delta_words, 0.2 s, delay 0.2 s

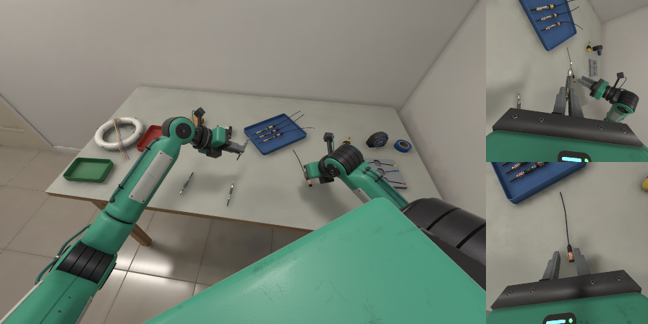R 249 604 443, -9 89 45, 98 0 19, 28. L -12 491 458, 77 60 23, 64 -72 -27, 7. Camera 1465, 0 77 64, 100 0 0

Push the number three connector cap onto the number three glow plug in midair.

R right 1 down 7 away 2 L right 2 down 2 away 1 tipaway 0 close 7
